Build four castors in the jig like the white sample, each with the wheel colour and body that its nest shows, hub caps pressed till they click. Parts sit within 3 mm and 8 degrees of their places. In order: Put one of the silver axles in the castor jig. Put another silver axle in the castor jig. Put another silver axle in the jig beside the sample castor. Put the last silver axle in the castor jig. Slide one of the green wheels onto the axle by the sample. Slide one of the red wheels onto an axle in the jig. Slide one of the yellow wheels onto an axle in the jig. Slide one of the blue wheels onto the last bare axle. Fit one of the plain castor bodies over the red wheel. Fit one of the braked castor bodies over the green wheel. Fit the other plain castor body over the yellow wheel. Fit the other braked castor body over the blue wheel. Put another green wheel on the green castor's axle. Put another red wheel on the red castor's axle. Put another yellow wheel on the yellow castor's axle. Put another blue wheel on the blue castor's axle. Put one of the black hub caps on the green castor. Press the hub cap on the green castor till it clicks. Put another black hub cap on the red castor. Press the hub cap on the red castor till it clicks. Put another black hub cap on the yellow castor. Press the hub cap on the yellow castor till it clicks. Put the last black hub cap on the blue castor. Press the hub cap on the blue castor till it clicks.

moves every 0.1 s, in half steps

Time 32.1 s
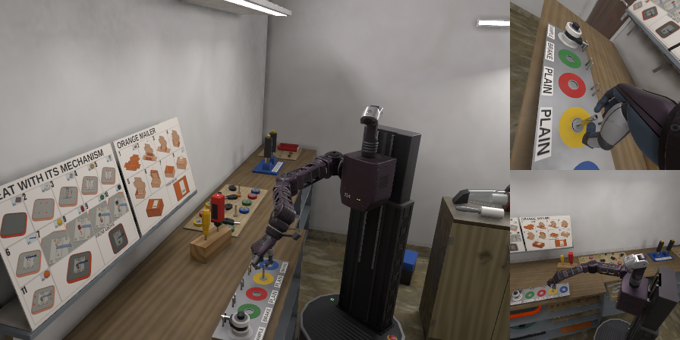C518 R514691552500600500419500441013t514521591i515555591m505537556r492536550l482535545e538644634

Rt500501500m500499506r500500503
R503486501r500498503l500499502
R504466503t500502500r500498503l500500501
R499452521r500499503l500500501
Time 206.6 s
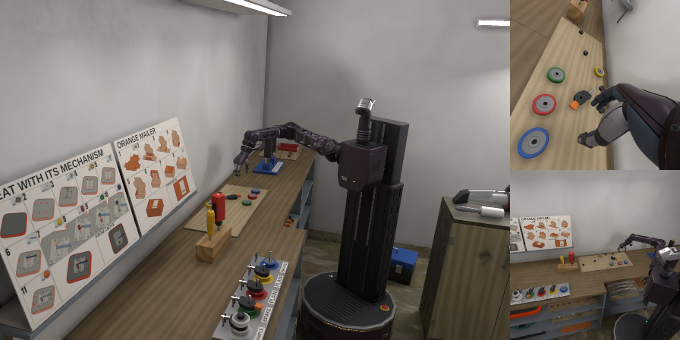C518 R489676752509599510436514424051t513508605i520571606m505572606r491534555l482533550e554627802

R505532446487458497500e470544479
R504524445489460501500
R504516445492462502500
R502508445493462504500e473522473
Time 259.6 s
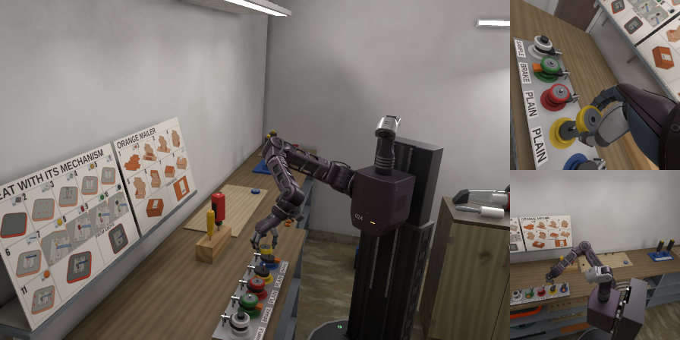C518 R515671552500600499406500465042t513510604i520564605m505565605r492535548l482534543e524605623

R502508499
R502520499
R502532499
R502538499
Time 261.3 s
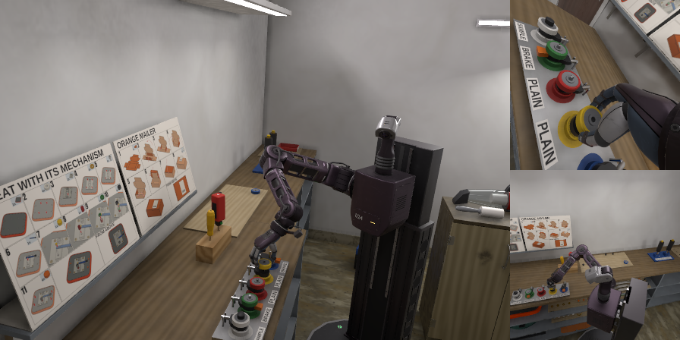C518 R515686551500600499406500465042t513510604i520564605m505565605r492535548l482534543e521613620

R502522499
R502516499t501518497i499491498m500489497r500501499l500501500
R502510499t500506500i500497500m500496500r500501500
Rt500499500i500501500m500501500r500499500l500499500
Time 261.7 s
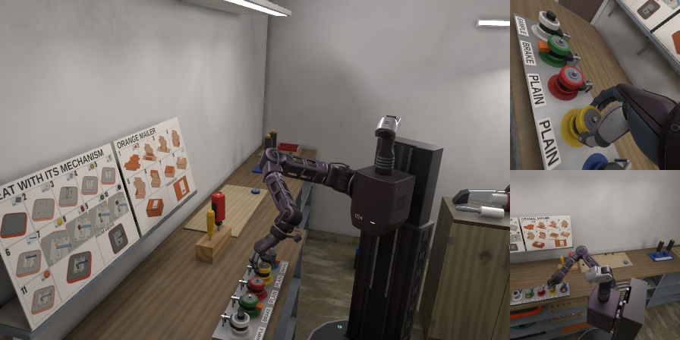C518 R515690551500600499406500465044t513509604i520564605m505565606r492535548l482535543e521615619

R503502501t500497500i500504500m500503500r500499500l500499500
R503500501t500496500i500505500m500505500
Rt500495500i500508500m500508500r500500503l500500501
Rt500498500i500506500m500506500l501499504
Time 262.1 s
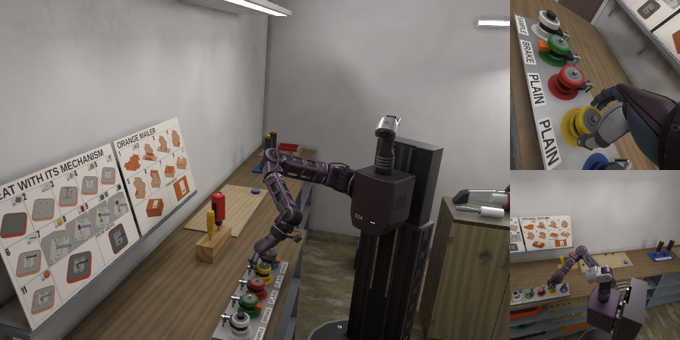C518 R515690551500600499406500465055t513504604i520571605m505572606r492534549l481534544e521615619

Rr500501505
R503486501t500499500i500503500m500503500r500500505
R502466504500498500500
R499452521500494500500r500499503l500500501
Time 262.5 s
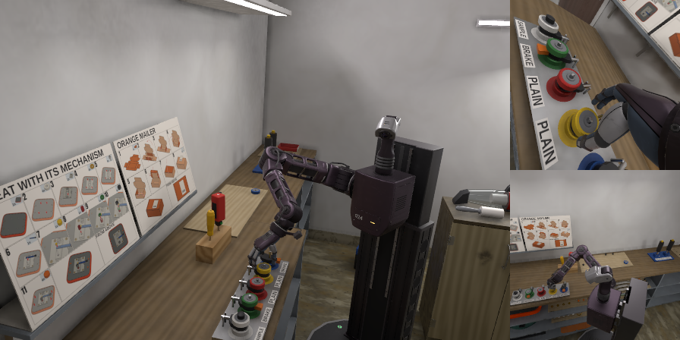C518 R515685552500600499407500464059t513503604i520575605m505575606r492534554l482533547e521614620

R494450552500494500500l500500501e504466567
R487462582500496500500l500500501e503478597
R485480601l500500501e504500616
R483494611l500500501e509518627
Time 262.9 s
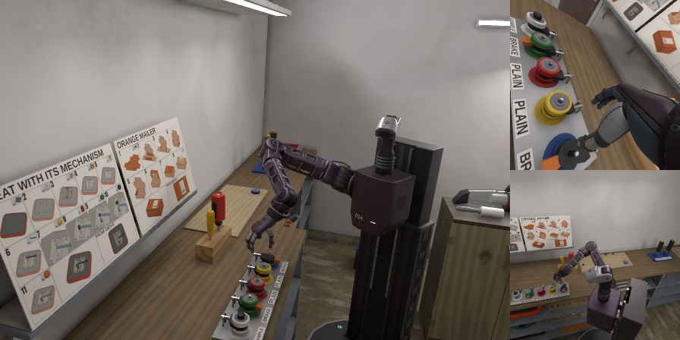C518 R512679570500600499408500462060t513503604i520575605m505576606r492534555l482533548e521610638

R482500614l500500502e519528629
R486502612503502501500e526548630
R486504612503504501500e538568631
R486504612e553582630
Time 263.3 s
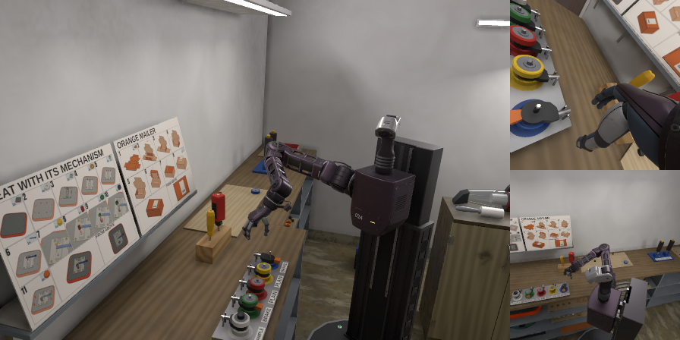C518 R509680590500600499407500463060t513503604i520575605m505576606r492534555l482533550e527619666

R486504612500504500500e567590623
R488502611500510500500
R489504613502520499500
R489504613502526499500e581550574
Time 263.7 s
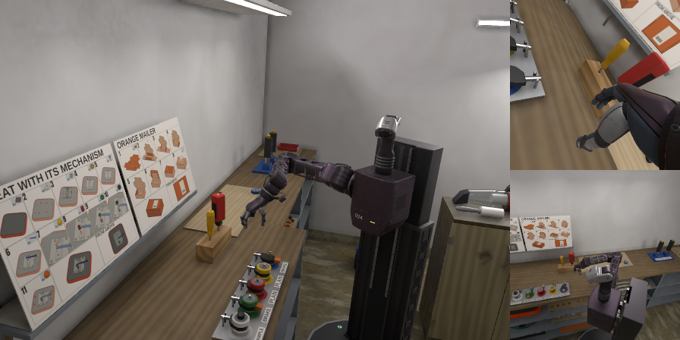C518 R505680617500600499404500472060t513503604i520575605m505576606r492534555l482533550e542637688

R489504613502530499500e581528560
R490502614503532501500e582510553
R491502612501532502500e580498545
R493502613500532500500e580484541
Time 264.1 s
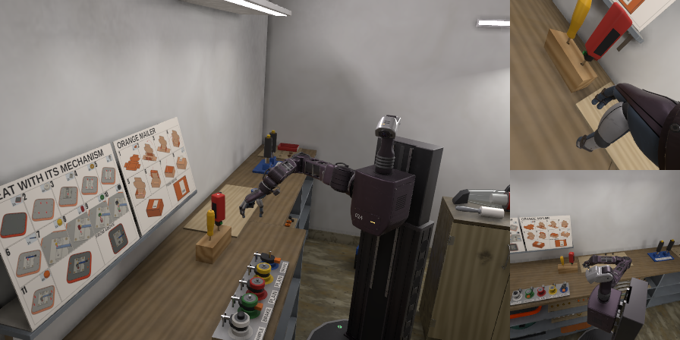C518 R503681641500600499400500494060t513503604i520575605m505576606r492534555l482533550e559640700

R494502614502530499500e579468537
R496502614502528499500e572462529
R497502611503526501500e571468521
R498502613501524502500e566486516
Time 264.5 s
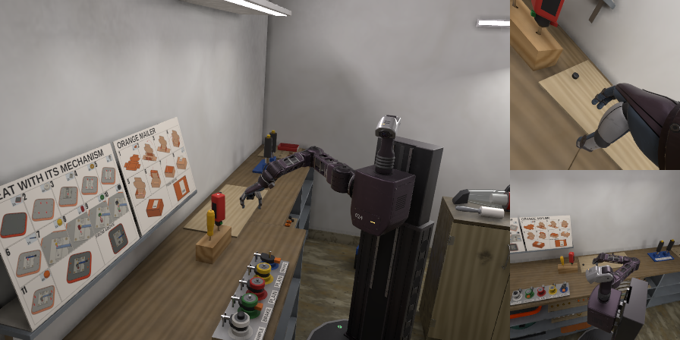C518 R502682665500600500401500513060t513503604i520575605m505576606r492534555l482533550e575634706

R499504612500524500500e563496514
R501504611500522500500e554500509
R501504611502522499500e543500506
R502502613503522501500
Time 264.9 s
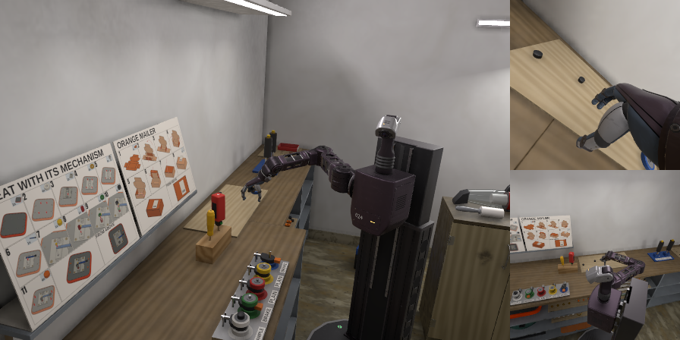C518 R502683689500600500404500529060t513503604i520575605m505576606r492534555l482533550e586633709

R504502612503520501500
R506502611502520499500
R506502611500518500500
R506502611501518502500e512510501
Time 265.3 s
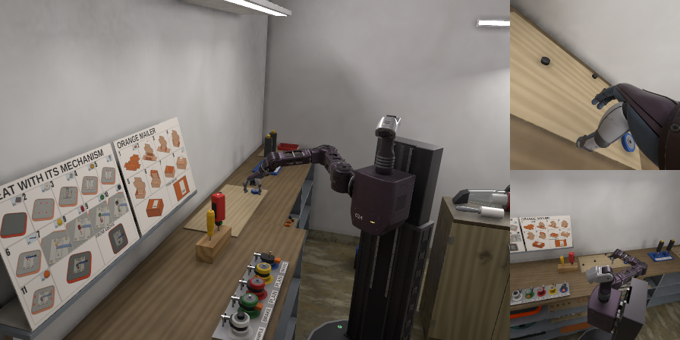C518 R503683712500600499409500542060t513503604i520575605m505576606r492534555l482533550e592632709

R508502610503518501500
R510502611502518499500
R509502609502516499500
R509502609500514500500
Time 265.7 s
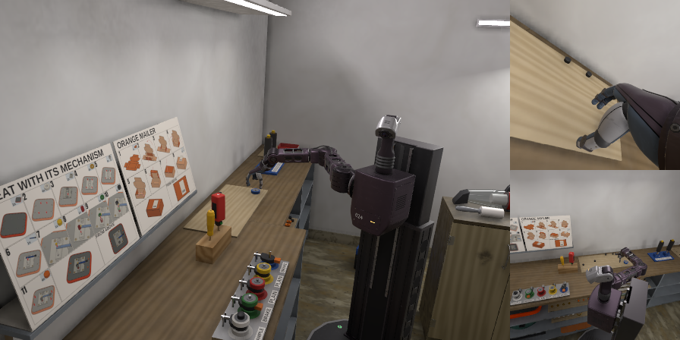C518 R505684736500600500415501552060t513503604i520575605m505576606r492534555l482533550e591634709

R509502605501510502500
R508506594503508501500
R507512577
R504518554
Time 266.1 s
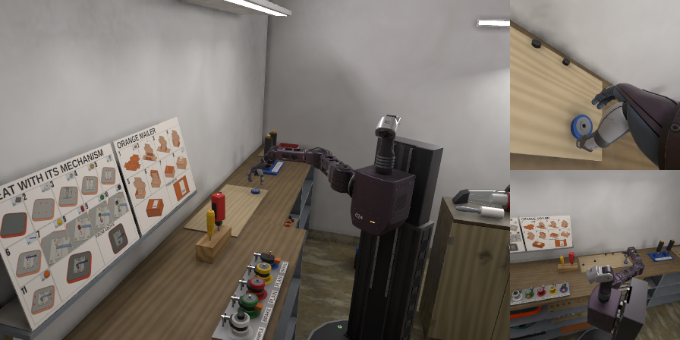C518 R507686755500600500417500556060t513503604i520575605m505576606r492534555l482533550e585637708

R503524532
R500520513
R499510503
hold
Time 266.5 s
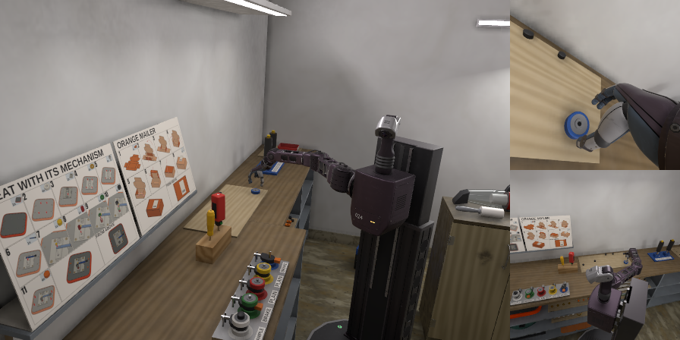C518 R507689758500600500417500556060t513503604i520575605m505576606r492534555l482533550e582640708

hold
R500498496
R500500496
R500508496
R499520494
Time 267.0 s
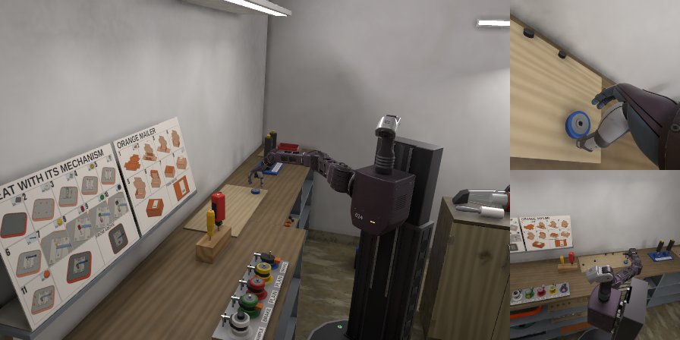C518 R507691758500600500417500556060t513503604i520575605m505576606r492534555l482533550e582640708

R500532496
R500538496t500505500i500496500m500495500
R500534496
R501526497t500505500i500495500
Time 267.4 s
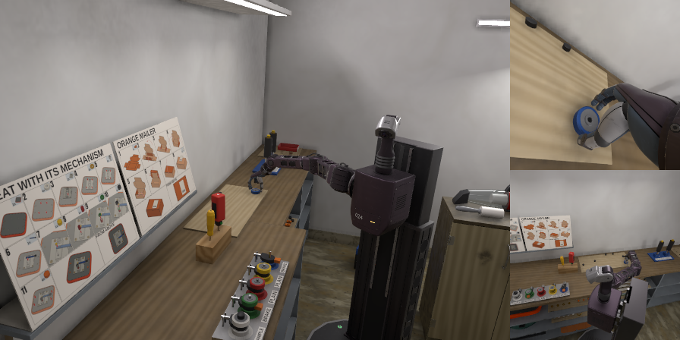C518 R507698758500600500417500556053t513507604i520572605m505572606r492534555l482533550e581644707

R501514497t500505500i500495500m500495500
R500508496t500505500i500495500m500495500
Ri500495500m500495500
Rt500499500i500495500
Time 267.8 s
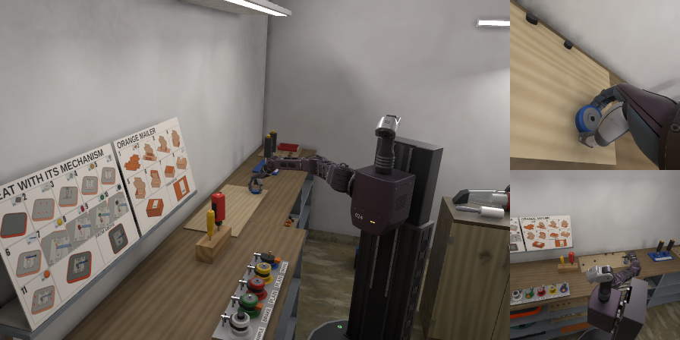C518 R507700758500600500417500556046t513509604i520568605m505568606r492534555l482533550e581645707

Rt500508500i499497500m500496499r500500499l500500499
Rt501518498i499494499m500493498r500500498l501500498
Rt502526495i499491498m500490497r500500497
Rl501500498
Rt502524495i499488498m500487497r500500498l501500498
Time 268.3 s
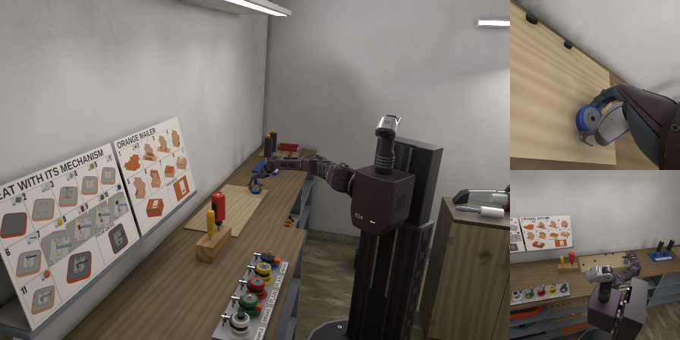C518 R507700758500600500417500556042t513512605i520567605m505567605r492534553l482533548e581645707

Rt501523495r500500498
Rr500500498l500500498
R498498496
R497498495r500500498l500500498
hold
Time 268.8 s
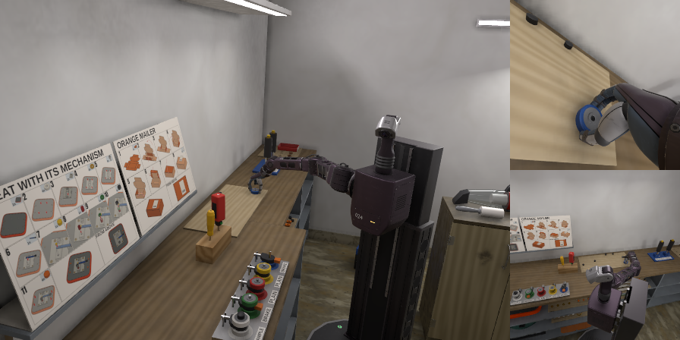C518 R507700758500600500417500556042t513512605i520567605m505567605r492533551l482533546e581645707

Rr500500498l500501498
hold
hold
R501476493r499501499l500501499
R499454485
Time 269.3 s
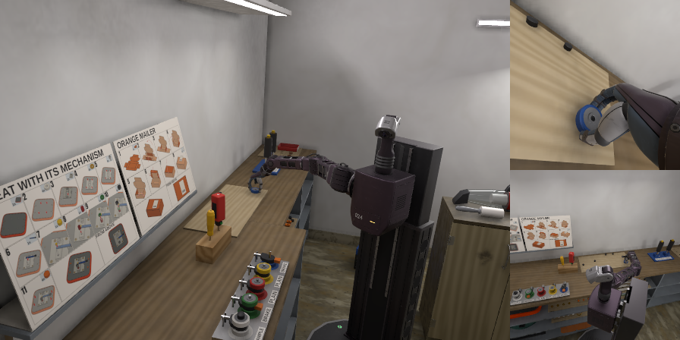C518 R507697757500600500417500556042t513512605i520567605m505567605r492534548l482534543e581644707

R493444459
R485448429500496500500
R479462403499492498500r500501499
R476476389497488499500
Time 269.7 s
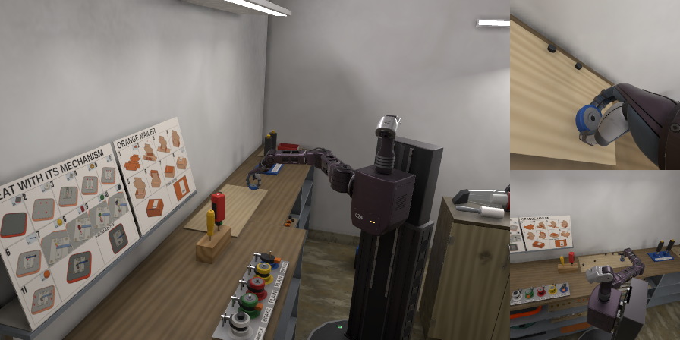C518 R503688742501600500415500553042t513512605i520566605m505567605r491535548l482535543e586637709

R478484384498484501500e510492502
R477486382500480500500
R480486383500478500500
R482488382498478501500
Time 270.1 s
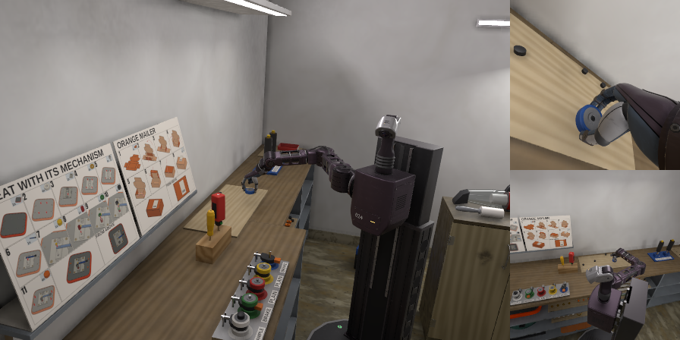C518 R500685721500600501410500543042t513512605i520566605m505567605r492535547l482535543e588634709

R484488383498478501500
R484488383499476498500e477502498
R488488381499476498500
R490488380500478500500
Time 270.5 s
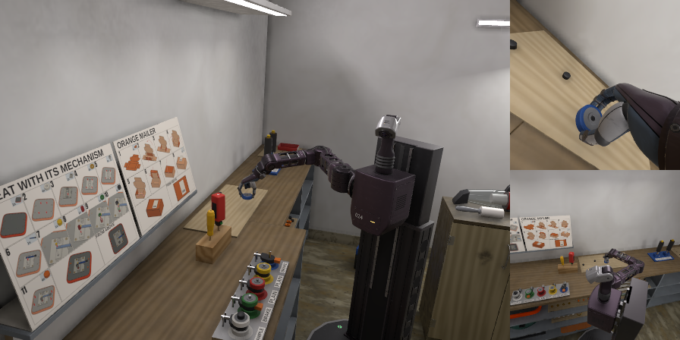C518 R497683698500600500404500528042t513512605i520566605m505567605r492535547l482535543e585634708

R494488380500478500500
R497488381497476499500
R500488382497474499500
R504488382500474500500e452506488
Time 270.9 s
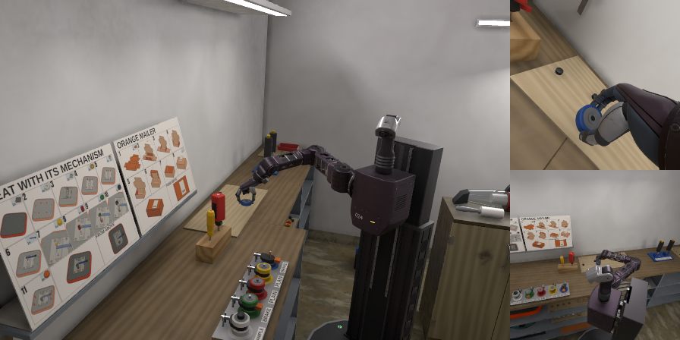C518 R496680670500600500400500509042t513512605i520566605m505567605r492535547l482535543e577633707

R509488382500474500500e448510485
R510488381500472500500
R514488384499472498500
R517488385499470498500
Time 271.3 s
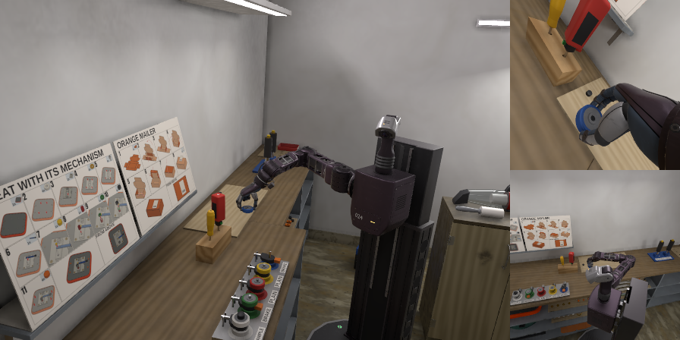C518 R499678646501600500401501489042t513512605i520566605m505567605r492535547l482535543e565633703

R521488385498468501500
R526488385498468501500
R528488386500466500500
R529488387500468500500
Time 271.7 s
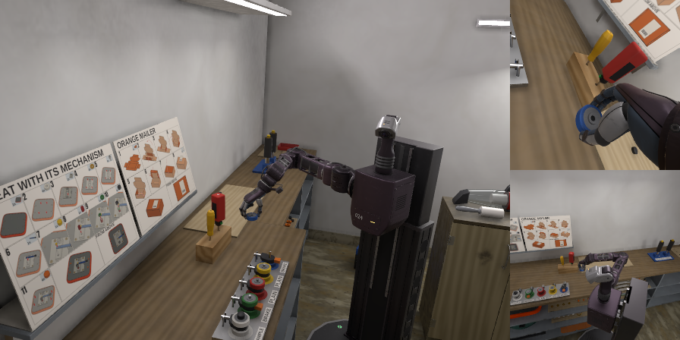C518 R504676623500600500406500466042t513512605i520566605m505567605r492535547l482535543e552633696

R533488386499476498500
R535488389499484498500
R533490399500490500500
R531490409498494501500
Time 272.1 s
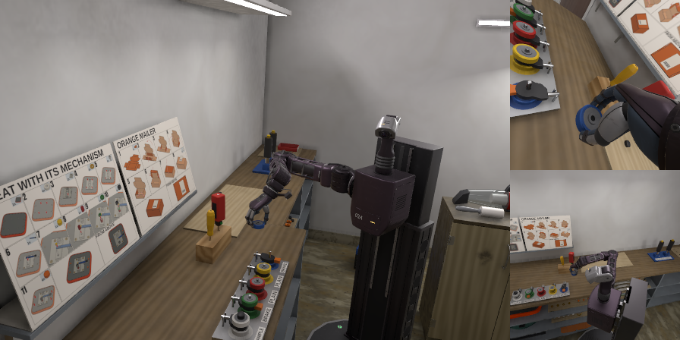C518 R511673601500600500410500456042t513512605i520566605m505567605r492535547l482535543e535634682

R534490410497496499500
R534490407
R534488410501500502500e458414401
R532490420501502502500e470420403
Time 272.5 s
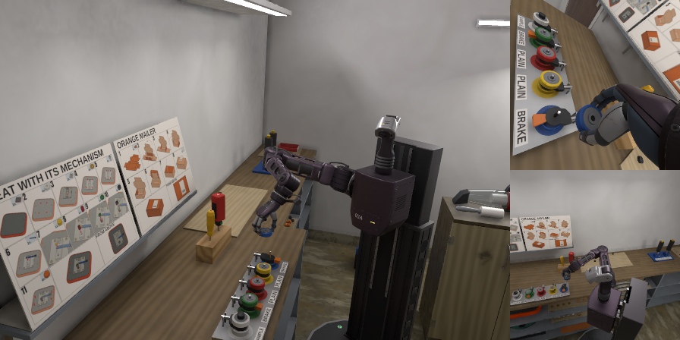C518 R517672583500600500411500455042t513512605i520566605m505567605r492535547l482535543e524624662

R526492436500504500500e483436421
R520494450e491454437
R515496468500502500500e497470457
hold
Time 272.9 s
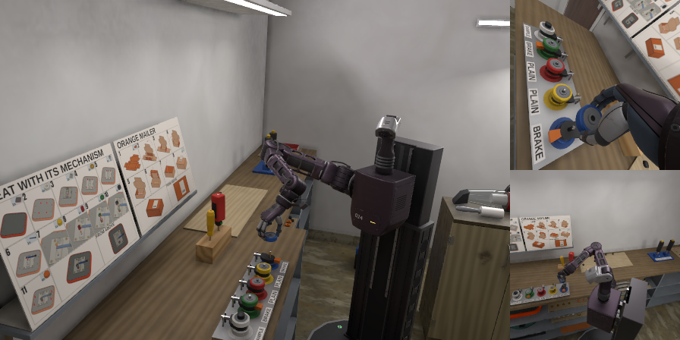C518 R521671574500600500410500457042t513512605i520566605m505567605r492535547l482535543e522614648

R503498496
hold
hold
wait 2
R504500500
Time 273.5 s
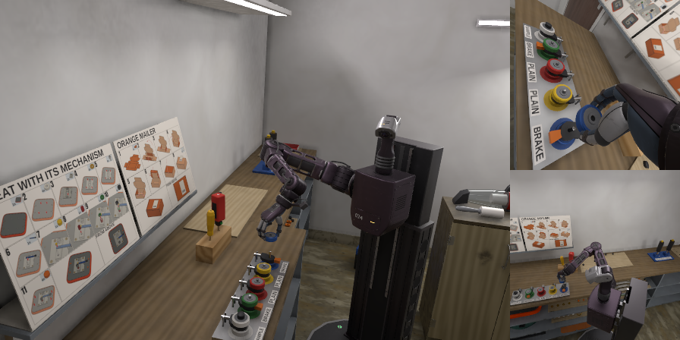C518 R521671573500600500410500457042t513512605i520566605m505567605r492535547l482535543e522613648

hold
R503500501
hold
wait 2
R503508501
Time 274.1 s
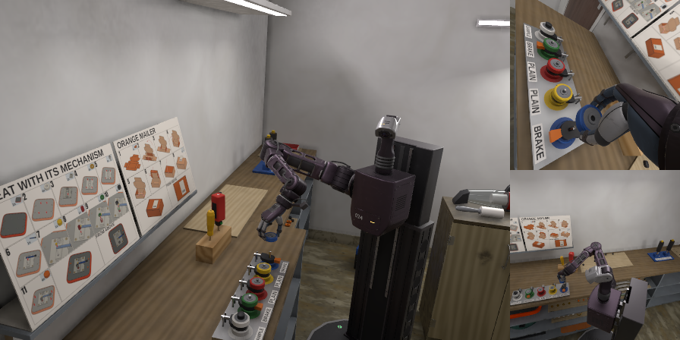C518 R521671574500600500410500457042t513512605i520566605m505567605r492535547l482535543e522614648

R504518500e499500498
R504532500e500496491
R503538501e498500492
R502538499e495510494
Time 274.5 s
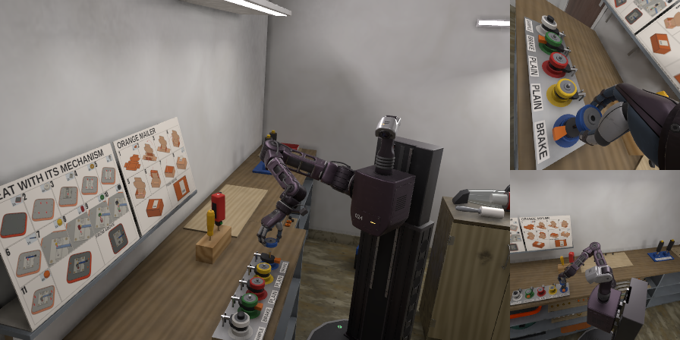C518 R521678574500600500410500457042t513512605i520566605m505567605r492535547l482535543e521614646

R502534499
R502528499
R502520499
R502512499
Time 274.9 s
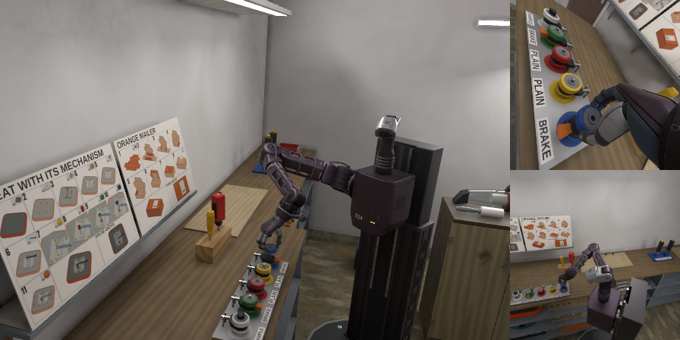C518 R521683574500600500410500457042t513512605i520566605m505567605r492535547l482535543e520617645

R502510499
R502508499
R502506499
hold
